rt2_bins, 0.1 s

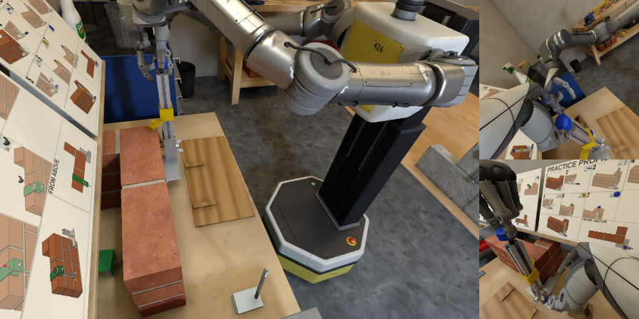R 726 -183 304, -24 57 -78, 96 25 -11, 28, tips 14 20 134, 17 82 135, 7 47 81, -11 43 72. L 729 -66 404, -1 -1 -100, -9 100 0, 14, tips 15 -30 133, 22 -72 136, 7 -48 68, -11 -47 61. Base. Camera 774 637 732, -28 -66 -70, -95 31 9

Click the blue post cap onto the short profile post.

0 128 128 128 128 128 128 187 128 128 128 128 128 128 128 128 128 128 128 128 128 128 127 128 128 128 255 129 128 128 128 128 128 128 128 128 128 128 128 128 128 128
